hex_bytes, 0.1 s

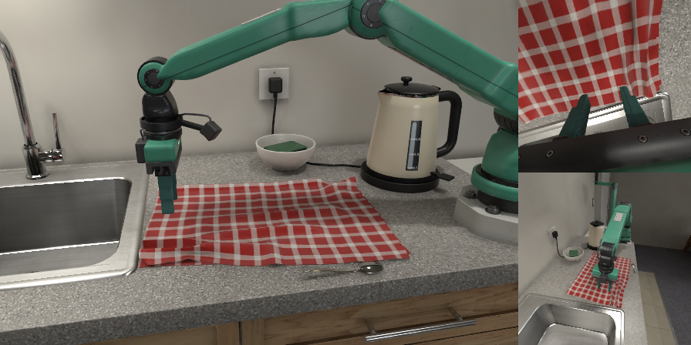R -162 329 664, 0 100 0, 8 0 -100, 44. Camera 400, 0 38 92, 100 1 0

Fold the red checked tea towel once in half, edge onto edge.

7D86EE7FE80080080099C
